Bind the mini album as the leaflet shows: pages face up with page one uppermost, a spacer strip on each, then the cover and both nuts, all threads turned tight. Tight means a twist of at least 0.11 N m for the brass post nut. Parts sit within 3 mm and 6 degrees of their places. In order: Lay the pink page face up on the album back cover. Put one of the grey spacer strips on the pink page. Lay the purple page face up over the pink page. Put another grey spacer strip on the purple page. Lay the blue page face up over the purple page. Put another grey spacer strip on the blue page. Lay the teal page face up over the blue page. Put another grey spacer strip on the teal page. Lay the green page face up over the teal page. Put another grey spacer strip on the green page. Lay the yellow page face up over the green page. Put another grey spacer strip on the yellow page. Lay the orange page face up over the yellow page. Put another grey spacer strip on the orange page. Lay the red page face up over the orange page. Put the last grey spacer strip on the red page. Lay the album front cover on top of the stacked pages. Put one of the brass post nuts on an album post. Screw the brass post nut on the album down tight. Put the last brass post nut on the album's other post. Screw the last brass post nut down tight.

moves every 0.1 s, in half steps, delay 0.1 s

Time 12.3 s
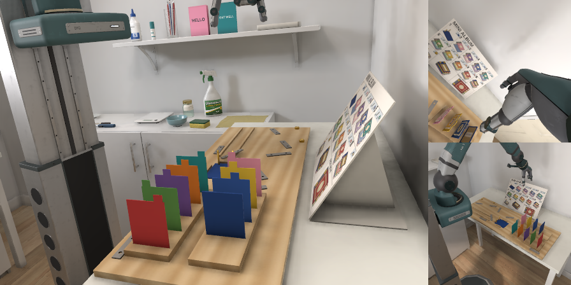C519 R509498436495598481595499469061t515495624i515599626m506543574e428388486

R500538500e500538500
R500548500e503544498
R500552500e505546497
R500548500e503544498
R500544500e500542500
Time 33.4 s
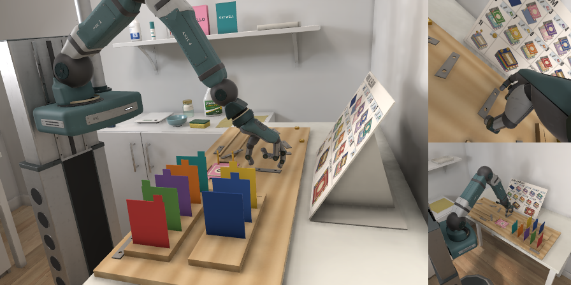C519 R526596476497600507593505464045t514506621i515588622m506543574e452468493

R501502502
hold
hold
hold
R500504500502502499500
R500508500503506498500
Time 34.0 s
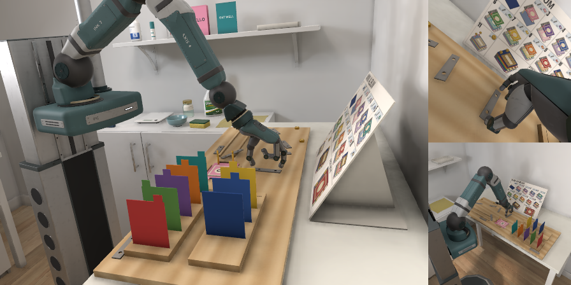C519 R526596477500600507593502463045t514506621i515588622m506543574e453469493

R500510500505508497500
R501510502505508497500
R501512502
R500514500
R500512500
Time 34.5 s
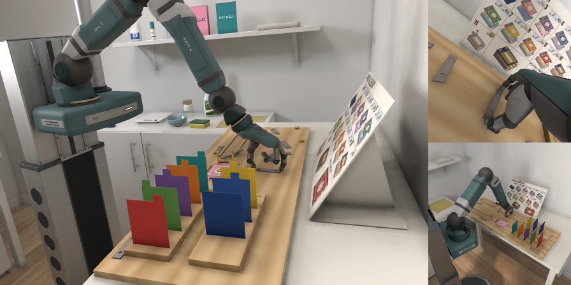C519 R527599477503599510591502458045t514506621i515588622m506543574e454471493

R500510500t501502498i500496495
R500510500501500502500t501506491i500495492
R500510500t501506493i500496496
Rt500504501i500496503m500500499
Rt500506504i501491505m500500497
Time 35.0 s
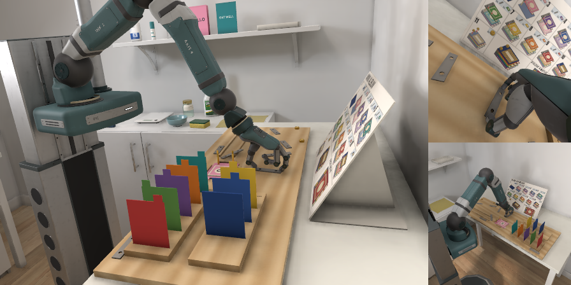C519 R527600477503599510591502458043t515507616i515588617m506543574e455472493

Rt500507503i501490503
Rt500508499i501490498m500500497
R497508502m500500497
R497502502m500500497
R497490502m500500497
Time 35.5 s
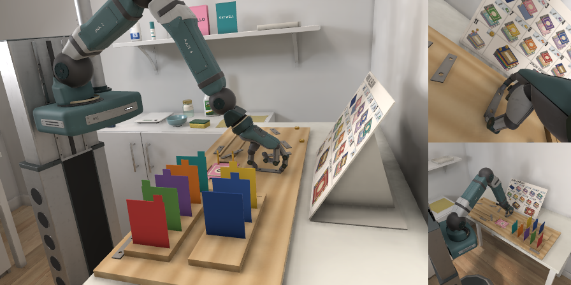C519 R527600477503599510591502458042t516509619i515588618m506543569e455472493

R500466500t499506498m500500497
R497444502
R471436515499498498500m500500497
R445438528497494499500
R421456543496492498500
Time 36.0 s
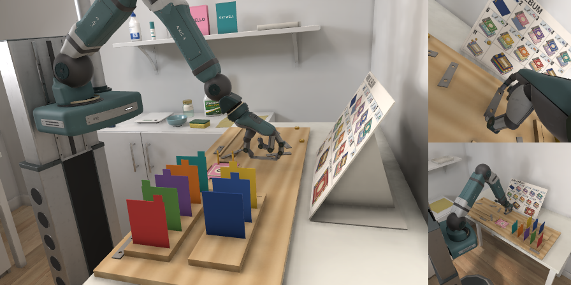C519 R521587480503599510592501460042t516509618i515588618m506544564e446461496

R407474551496490498500t498506499m500501499
R400486555495488499500
R405492552495488499500
R430508539497492499500
R459522525500494500500
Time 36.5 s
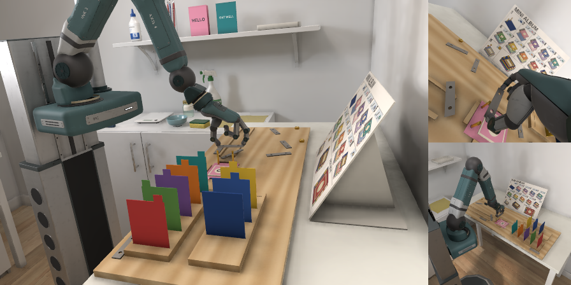C519 R499583491505600506595497468042t515509618i515588618m506544563e436451501

R484520512
hold
hold
R500500500
hold
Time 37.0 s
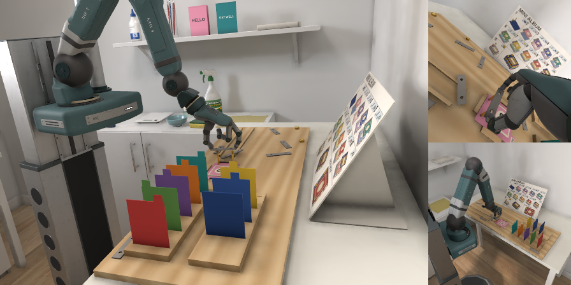C519 R496586493505600506595497470042t514509618i515588618m506544563e437451502

hold
R500500500500500500500
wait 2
R504500500500498504500
R506502499501496509500
R506504499501498509500
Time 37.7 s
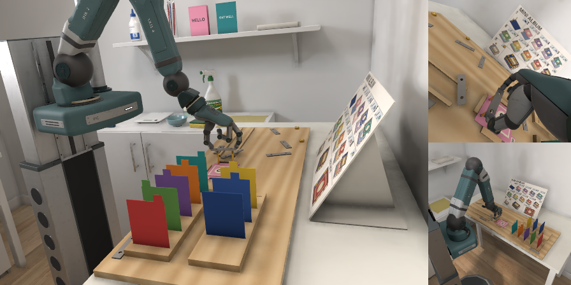C519 R496586493503600506595499470042t514509618i515588618m506544563e437452502

R502506499
R500504500
R498506501
R500508500
R500510500
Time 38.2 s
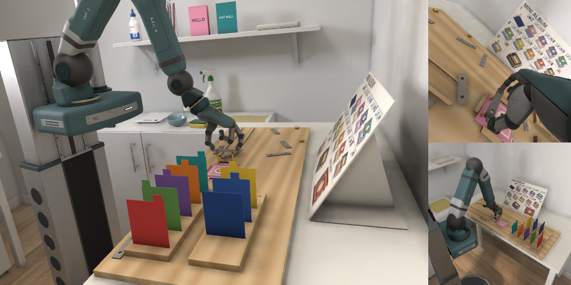C519 R497588493499600506596502471042t514509618i515588618m506544563e438452502

R500512500
R500512500
R500512500
R499512498t500507499m500501499
R499512498
